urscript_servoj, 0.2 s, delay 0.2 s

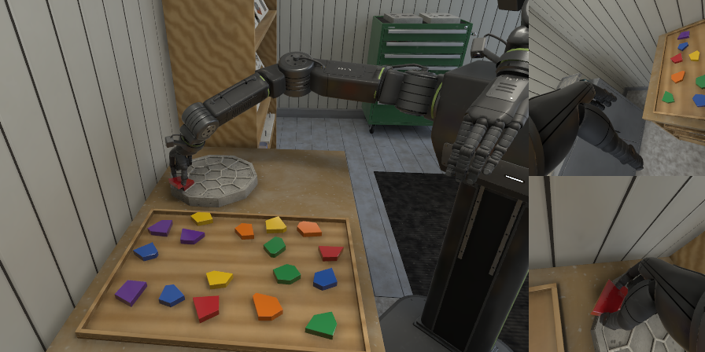R joints 105 66 -122 67 70 -69 105, 552 -608 74, 19 10 -98, -5 -99 -12, 27, tips 12 12 104, 12 65 105, 5 38 53, -9 36 47, -18 35 42. L joints 155 30 -113 121 106 -71 84, 409 43 341, 0 0 -100, -100 0 0, 81, tips 13 10 103, 18 -89 104, 3 -90 105, -11 -90 102, -24 -88 86. Torso joints 666. Base. Camera 925 204 586, -55 -66 -51, -76 65 -1
servoj([1.8291, 1.1477, -2.1286, 1.1638, 1.2162, -1.2039, 1.8355]) # right
rq_move(171) # right
set_thumb([0.012, 0.012, 0.104]) # right
set_index([0.012, 0.065, 0.105]) # right
set_middle([0.005, 0.038, 0.053]) # right
set_ring([-0.009, 0.036, 0.047]) # right
set_little([-0.018, 0.035, 0.042]) # right
servoj([2.6971, 0.5224, -1.9769, 2.1159, 1.8532, -1.2326, 1.4672]) # left
rq_move(0) # left
set_thumb([0.013, 0.010, 0.103]) # left
set_index([0.018, -0.089, 0.104]) # left
set_middle([0.003, -0.090, 0.105]) # left
set_ring([-0.011, -0.090, 0.102]) # left
set_little([-0.024, -0.088, 0.086]) # left
set_torso([0.666])
set_base([0.000, 0.000, 0.0000])

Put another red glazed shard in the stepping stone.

servoj([1.7543, 1.0869, -2.1330, 0.8324, 1.3606, -1.3241, 1.9995]) # right
rq_move(218) # right
set_thumb([0.013, 0.026, 0.102]) # right
set_index([0.014, 0.051, 0.103]) # right
servoj([2.6968, 0.5230, -1.9777, 2.1173, 1.8522, -1.2318, 1.4681]) # left
set_base([0.000, 0.000, -0.0002])
